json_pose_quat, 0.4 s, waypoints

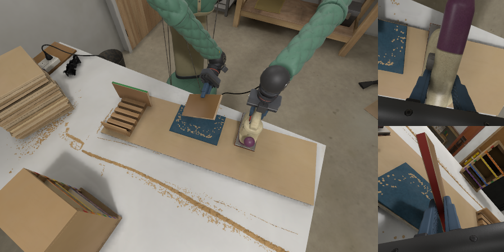R 726 23 925, 86 -40 -30, 1 -59 80, 11. L 893 218 989, 0 0 -100, 42 91 0, 34. Base. Camera 1306 -76 1669, -49 1 -87, 8 100 -3
{"right": {"position": [0.726, 0.023, 0.925], "rotation": [0.389, 0.775, 0.226, 0.444], "gripper": 0.011}, "left": {"position": [0.893, 0.218, 0.989], "rotation": [0.001, -0.217, -0.976, 0.001], "gripper": 0.034}, "base": [0.000, 0.000, 0.000]}

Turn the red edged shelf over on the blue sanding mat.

{"right": {"position": [0.726, 0.023, 0.875], "rotation": [0.488, 0.689, 0.423, 0.329], "gripper": 0.000}, "left": {"position": [0.893, 0.217, 0.994], "rotation": [0.001, -0.219, -0.976, -0.001], "gripper": 0.024}}
